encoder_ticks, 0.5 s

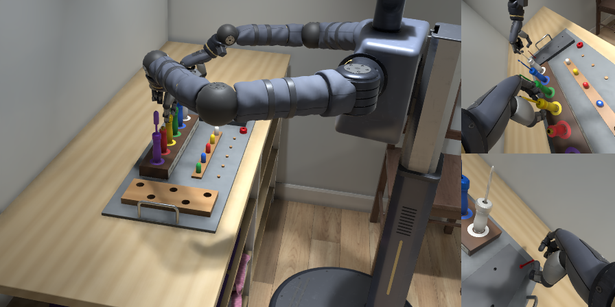R joints 70 37 -72 80 -119 50 -162, 688 -155 103, 11 5 -99, 89 44 12, 13, tips 18 27 106, 17 67 108, 6 43 74, -10 40 66, -22 39 60. L joints 88 43 -91 82 110 -57 -41, 600 156 142, 3 2 -100, -30 95 1, 24, tips 14 -27 124, 24 -66 126, 6 -66 126, -10 -43 56, -22 -42 51. Torso joints 682. Base. Camera -101 1437 854, 31 -81 -50, -92 -39 5
2843,2470,1234,2955,696,2621,200,13,18,27,106,17,67,108,6,43,74,-10,40,66,-22,39,60,3052,2538,1008,2984,3304,1403,1583,24,14,-27,124,24,-66,126,6,-66,126,-10,-43,56,-22,-42,51,682,0,0,2048

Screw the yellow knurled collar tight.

2842,2470,1234,2955,696,2620,200,13,18,27,106,17,67,108,6,43,74,-10,40,66,-21,39,60,3168,2559,844,3178,2888,1509,2412,25,14,-27,124,24,-67,126,6,-66,126,-10,-42,60,-22,-41,55,682,0,0,2048
